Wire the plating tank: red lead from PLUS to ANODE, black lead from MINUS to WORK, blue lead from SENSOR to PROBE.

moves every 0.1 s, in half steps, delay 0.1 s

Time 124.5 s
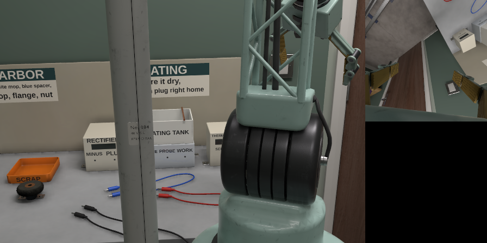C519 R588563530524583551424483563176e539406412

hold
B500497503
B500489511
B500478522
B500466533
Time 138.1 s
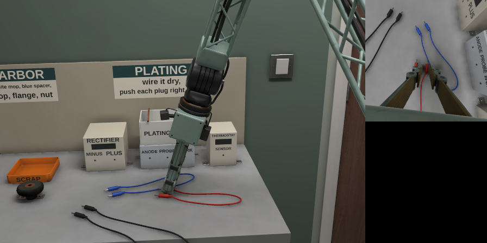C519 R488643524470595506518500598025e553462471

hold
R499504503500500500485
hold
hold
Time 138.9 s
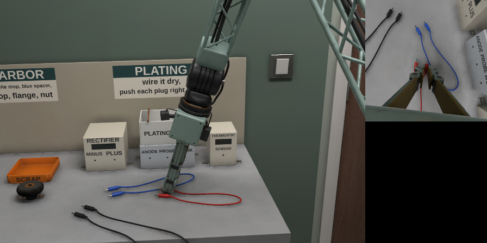C519 R488643524470595506519500598010e553462471

R500450500502526499500
R500442500502530499500
R492442501500532500500
R483454506500532500500
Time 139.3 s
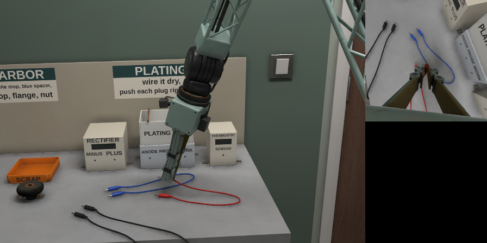C519 R488632524471595512538500593010e557457464

R474466511499532498500
R465476514500532500500
R455484517502534499500
R451490517503534501500
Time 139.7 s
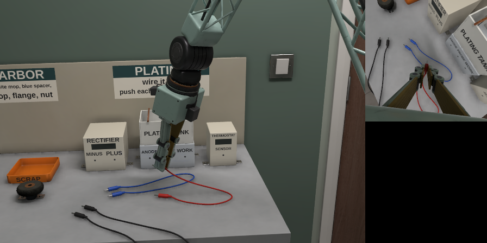C519 R482626527475595518558500582010e557455458

R449488517503534501500
R449490517503534503500
R445494519501536504500
R441498520501538504500
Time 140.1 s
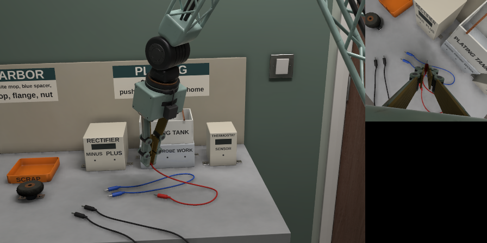C519 R472624530480595524576499565010e550457457

R439502520501540502500
R439508520501540502500
R440510522501540502500
R440514522501538502500
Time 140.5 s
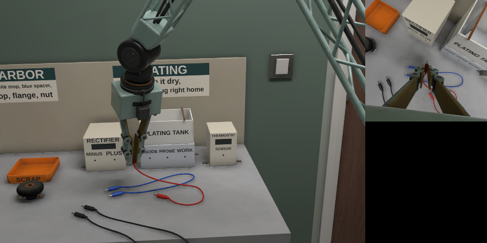C519 R459624535487595528591500541010e540462458

R439518520500538500500
R442520522502536499500
R449522525503534501500
R460524532503526501500
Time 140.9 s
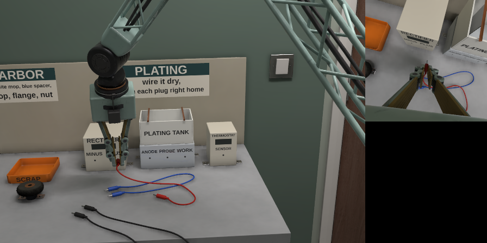C519 R447628539496596529599499515010e527471462

R475526540503514501500
R489526542501506502500
R495522535
R498514524
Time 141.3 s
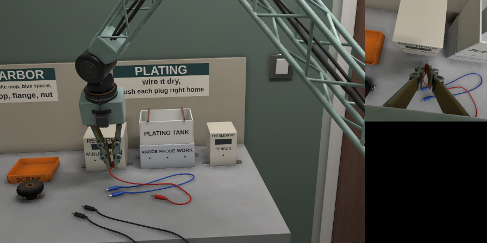C519 R443633547500596529600499505010e519479467

R500506513
R502502506
hold
hold
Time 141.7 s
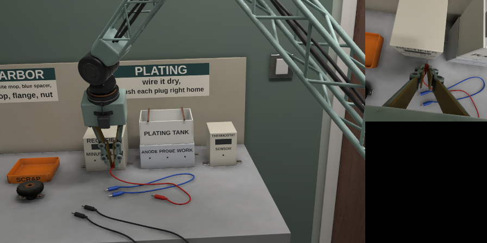C519 R443635550499595530600500505010e518481470

hold
R499498503
R498498507
R498498511
R500500513
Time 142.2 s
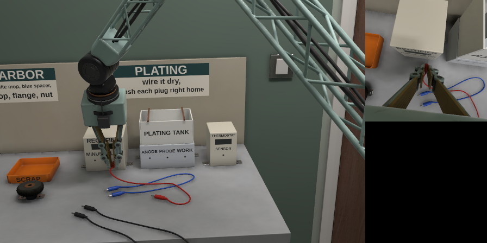C519 R442634550499595530600500505010e518481470

R499500511
R499500511503500501500
R499500511
R500500513
